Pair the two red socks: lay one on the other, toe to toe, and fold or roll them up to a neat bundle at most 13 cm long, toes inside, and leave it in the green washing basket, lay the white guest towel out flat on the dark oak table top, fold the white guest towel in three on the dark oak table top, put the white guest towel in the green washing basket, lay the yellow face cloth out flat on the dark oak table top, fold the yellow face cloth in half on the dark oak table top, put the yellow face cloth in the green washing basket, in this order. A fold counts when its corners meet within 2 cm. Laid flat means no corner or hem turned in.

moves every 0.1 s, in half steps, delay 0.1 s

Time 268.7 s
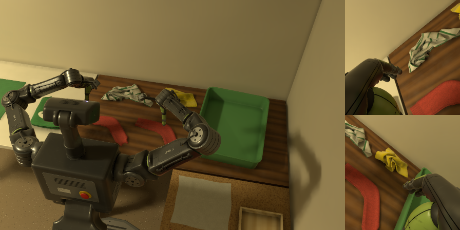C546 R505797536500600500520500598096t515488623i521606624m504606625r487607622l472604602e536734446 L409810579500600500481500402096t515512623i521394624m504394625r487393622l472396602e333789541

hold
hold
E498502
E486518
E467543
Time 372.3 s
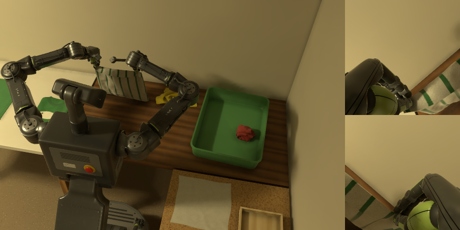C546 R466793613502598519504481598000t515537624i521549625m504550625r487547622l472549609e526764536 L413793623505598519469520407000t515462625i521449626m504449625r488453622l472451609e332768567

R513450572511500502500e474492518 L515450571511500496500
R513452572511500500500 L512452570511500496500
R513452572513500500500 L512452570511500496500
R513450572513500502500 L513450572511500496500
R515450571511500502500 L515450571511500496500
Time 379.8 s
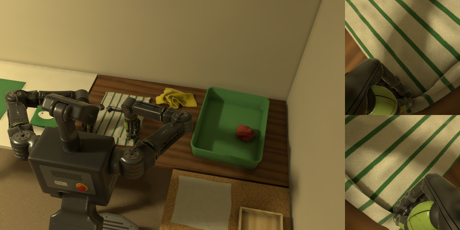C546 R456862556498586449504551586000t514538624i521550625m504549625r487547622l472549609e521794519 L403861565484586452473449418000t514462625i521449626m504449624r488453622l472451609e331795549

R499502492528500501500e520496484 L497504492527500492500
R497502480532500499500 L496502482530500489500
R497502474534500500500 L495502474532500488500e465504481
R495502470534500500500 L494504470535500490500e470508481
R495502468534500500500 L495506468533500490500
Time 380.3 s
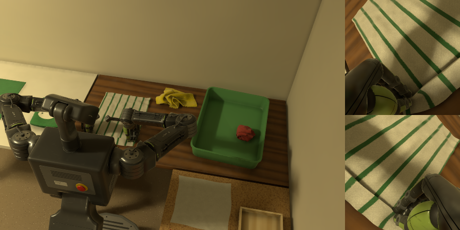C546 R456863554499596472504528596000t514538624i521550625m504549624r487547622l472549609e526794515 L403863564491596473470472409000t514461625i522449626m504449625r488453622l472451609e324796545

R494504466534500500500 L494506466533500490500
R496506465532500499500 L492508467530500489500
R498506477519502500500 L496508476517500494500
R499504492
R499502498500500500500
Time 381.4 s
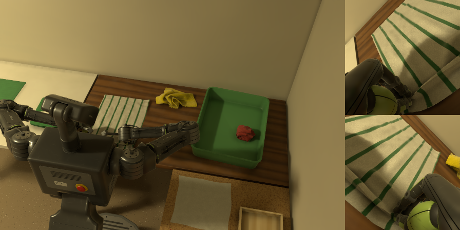C546 R455864548499600501504499600000t515538624i521550625m504552624r487551622l471553610e529800511 L402863558501600501468501405000t514461625i522448626m503445625r487449622l471447610e318801540

R503504497t500476501i499525500m500525501r500520499 L496504495t501527500i499473498m501484500r500479499l502475498
R502506495t500480500i499524498m500518500r501509498 L494506496i499475497m500487499r501491498l502486498
R502506493t500485499i498515498m500505500r501506499l501506499 L496504495t500506500i500482497r501495499l501494499
R503504490i500504500 L495504493t500502500i500490498m500493500
R502504489t501492499i500497501r500504500 L495502493i500502501m500496501
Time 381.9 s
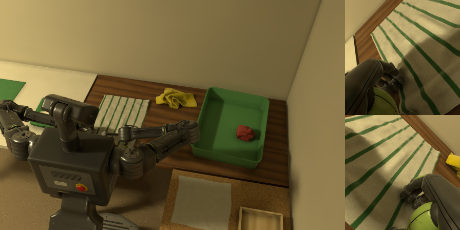C546 R455864547499600501504499600053t515514624i521583624m504580625r487576622l472579610e529799511 L401863557501600500468500405051t515486624i520417624m504423625r487424622l472419609e317801540

R502504489t500498500i500498501r500498500l500497500 L495504491i500507502m500497501
R503504490t500508500i500498500m500499500 L495504491
R504504492t500512501i500498500 L495504491
R504504492 L495504493t500496500m500501500r500503500l501503500
R504504492t500508500i500498500m500498500r500498500l500499500 L495504493t500492499i500502500m500503500
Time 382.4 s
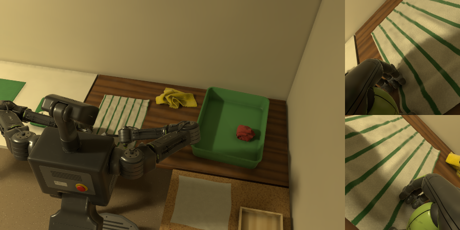C546 R455864545499600501504499600051t516514624i521580625m504579625r488577622l472578609e529800510 L400863555501600501468501405052t515486624i521420625m504418625r487421622l472419609e317802539

R504504492i500498500m500498500r500497500l500498500 L494504494t500492499
R504504492t499503500m500497500l500497500 L494504494m500503500r500502500l500502500
R504504492r500497500 L495504491t500498500i500502500m500503500r500503500l500503500
R504504492t499500500l500497500 L495504491
R504500492i500499500m500498500r500498500 L495498491t499501501r500502500l500502500
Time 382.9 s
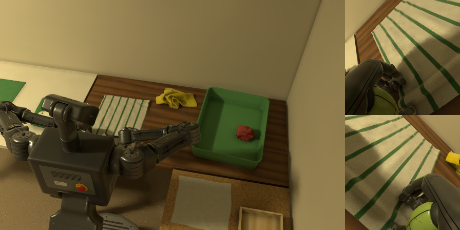C546 R455864543499600500504500600040t516522624i521578625m504576625r488573622l472575609e530800510 L399863553501600501468501405041t516477624i521422625m504421625r487425622l473423609e316802538

R504478492497500499500r500498500 L495476493491500505500r500502500l500502500
R504452492495500498500 L499450496486500507500m500501500e510456516
R502438495t499493500i500502500m500505500r500508500l501508500 L501436497484500508500t500507500i501498500m500498500r500494500l500494500e511448517
R501440496497500497500 L501440497484500508500r500493500
R499462496 L501462497489500506500i500498500l500494500
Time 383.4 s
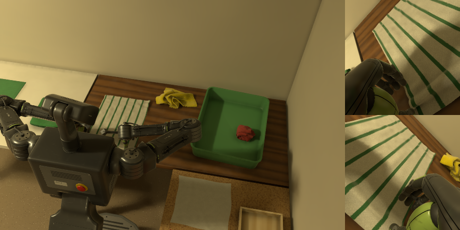C546 R456854542500600498504502600045t515518624i521578625m504577625r488575622l472578610e531795510 L399853552496599491469490405045t515482624i521422625m504422625r487424622l473422609e316795540

hold
R499498498498500501500
hold
hold
L502520493509496497500t500494500i500506500m500506500r500506500l500505500
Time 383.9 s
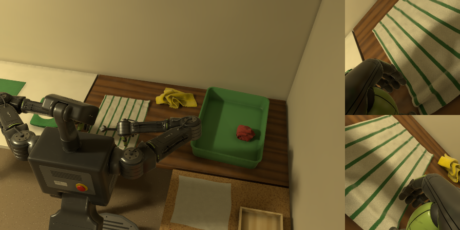C546 R456851541501600496504504600050t515514624i521579625m504580625r488579622l473581609e530792510 L399850552494599488469486406049t515485624i521421625m504421625r487420622l473418609e317792541

L506542487517494494500i500511500m500511500r500511500l500511500
L505546485516494492500i500507500r500505500
L505540490512494493500t500496500i500505500m500505500r500505500l500504500
L504532492509496497500t500497500i500502500m500502500l500502500
L502524495t500497500r500503500
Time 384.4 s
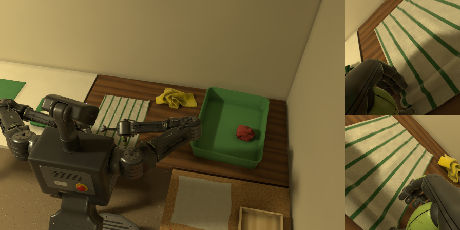C546 R456851541501600496504504600050t515514624i521579625m504580625r488579622l473581609e530792510 L400860550499600499473499404033t515479624i521430625m504431625r487429622l472428609e318800541

L501518496t500499500l500501500
L499516498t500495499i500503499m500502499
Lt500498500i500501500m500501500r500506500l500506500
Lt501494499i500502500
Lt501494499i500503500m500501500
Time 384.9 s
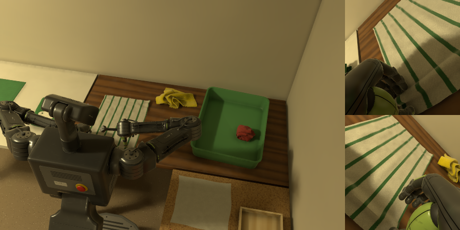C546 R456851541501600496504504600050t515514624i521579625m504580625r488579622l473581609e530792510 L400863550500600501474501404028t515476624i521433625m504433624r487432622l472430609e319803540

Lt501494499
L499508496t500496500m500501500r500501500l500501500
Lt500499500r500502500l500501500
Lt500501500l500501500
L497508492t500504501i500498501m500497501r500497500l500497500
L497506491t499510501i500492501m500492501r500489500l500490500
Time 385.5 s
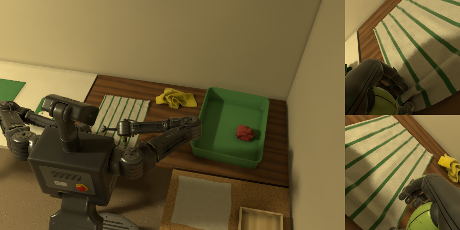C546 R456851541501600496504504600050t515514624i521579625m504580625r488579622l473581609e530792510 L401863550500600501474501404020t516470623i521435625m504434624r487438622l472436609e319804540

L496506489t499513501i501488501m500488501r500486500l500487500
Lt500513500i501488500m500489500r500489500l500487500
L497506492498500501500t500511500i501489500m500491500r500492500e499496503
L497506492t501508500i500490500m500493500
Lt501506501m500495501
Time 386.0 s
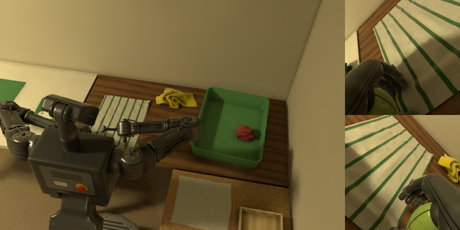C546 R456851541501600496504504600050t515514624i521579625m504580625r488579622l473581609e530792510 L400863549500600501474501404044t515483624i521424625m504423625r487423622l472420610e319803540

L498502494
L498480494492500503500
L499454496486500507500
L501436502484500508500t500496500i500501500r500503500l500503500
R501498497 L503436501484500508500t500489499i500505500m500503499
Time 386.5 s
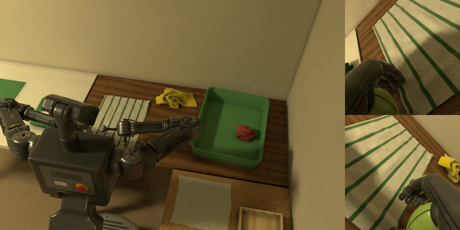C546 R456851541501600496504504600050t515514624i521579625m504580625r488579622l473581609e530792510 L400857548497600494474493404056t516489625i521417625m504418626r487421622l472420609e319800541

L502458499489500506500t500498500i500501501m500501500l500502500
L501482497t500495499i500503500m500503500r500498500l500497500
Lt499503500
hold
hold
hold
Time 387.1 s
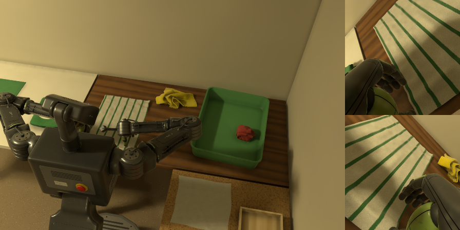C546 R456851541501600496504504600050t515514624i521579625m504580625r488579622l473581609e531792510 L400850548494599488474487404046t515482624i521422625m504421625r487422622l472419610e321794543

L499500498t500501500
L498500501
hold
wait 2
R507502536502502499500t500503500i500499500r500498500l500498500e500490500 L508502535502500499500t500497500i500501500m500501500r500501500l501501500e504492505
R513504572t501507500i500497500m500499500e499486503 L516506573504500499500t501492500i500504500m500502500
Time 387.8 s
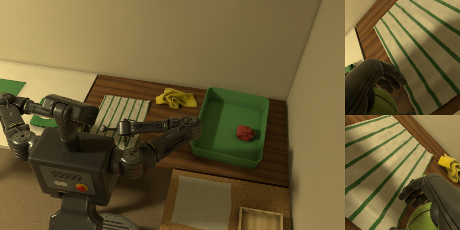C546 R456851541501600496504504600050t515514624i521579625m504580625r488579622l473581609e531792510 L400850548494599488474487404048t515485624i521422625m504422625r487421622l472419610e320794543

R516506586502502499500t500503500i500499500m500500501 L517508589506500498500t500499500i500501500m500501500l500501500
R518504585503504501500t500505500i500497500m500498500 L517508589507500495500
R517504583503504501500t500498500i501500500 L519506587507500495500
R517504581503504501500 L519504587508500497500t500502500
R515504584i500501500e483498517 L517506589508500497500e524498515
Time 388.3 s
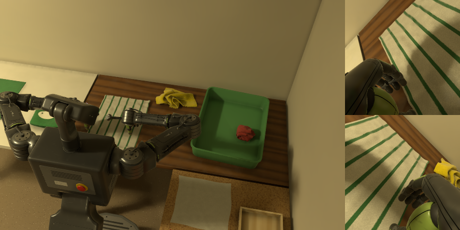C546 R460853563500600497507503600043t515520624i521576625m504578625r488578622l473580609e529791512 L404853571496600492474491404044t515483624i521423625m504423625r487422622l472420610e323794545

R515506584504504499500e481498519 L517506589508500497500
R518504585504504499500e478502521 L517506589507500495500
R517504583503504501500e476502521 L519506587507500495500
R517504583503504501500 L518506585508500497500
R515504577504504499500 L517506581508500497500
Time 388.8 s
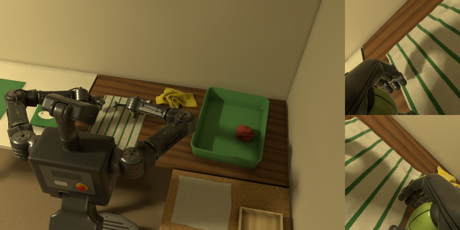C546 R465855584500600498510502599045t515517624i521577625m504578625r488578622l473580609e524791517 L409855593498600496474496404045t515483624i521423625m504423625r487422622l472420610e331794549

R509502548 L510502552
L504498516
hold
hold
hold
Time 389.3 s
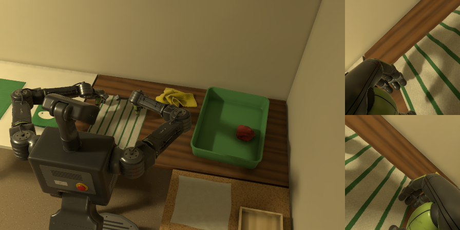C546 R467856597500600500512500599045t515517624i521577625m504578625r488578622l473580609e520792521 L412856607500600500474500404045t515483624i521423625m504423625r487422622l472420610e336796551

hold
R500500500
hold
hold
hold
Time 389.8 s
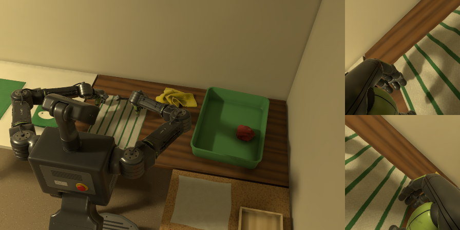C546 R467856597500600500512500599045t515517624i521577625m504578625r488578622l473580609e519792521 L412856607500600500474500404045t515483624i521423625m504423625r487422622l472420610e336796551

R499518498 L499516498
R499534498 L499532498
R499534498 L499532498
R499522498 L500520500
R501518497 L499516498
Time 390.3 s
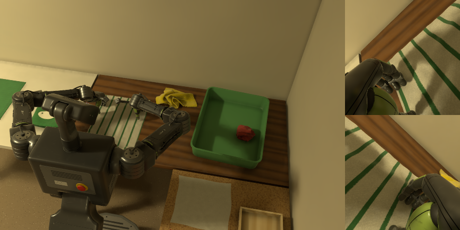C546 R467862597500600500512500599045t515517624i521577625m504578625r488578622l473580609e519795521 L412861607500600500474500404045t515483624i521423625m504423625r487422622l472420610e337798551

R501514497 L501514497
R501508497 L501510497
hold
Rt500499501
Rm500500501
